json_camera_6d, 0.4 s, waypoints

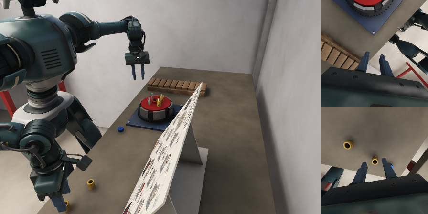R -257 242 549, 1 85 52, 21 51 -84, 42. L -108 -149 1030, 2 85 52, -99 11 -13, 30. Base. Camera 531, -3 -85 -52
{"right": {"position": [-0.257, 0.242, 0.549], "rotation": [0.978, -0.119, 0.171, 0.208, 0.506, -0.837], "gripper": 0.042}, "left": {"position": [-0.108, -0.149, 1.030], "rotation": [0.170, 0.512, -0.842, -0.985, 0.109, -0.132], "gripper": 0.030}, "base": [0.000, 0.000, 0.000]}

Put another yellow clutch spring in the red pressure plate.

{"right": {"position": [-0.256, 0.259, 0.557], "rotation": [0.978, -0.119, 0.171, 0.208, 0.506, -0.837], "gripper": 0.042}, "left": {"position": [-0.108, -0.149, 1.030], "rotation": [0.170, 0.512, -0.842, -0.985, 0.109, -0.132], "gripper": 0.030}, "base": [0.000, 0.000, 0.000]}
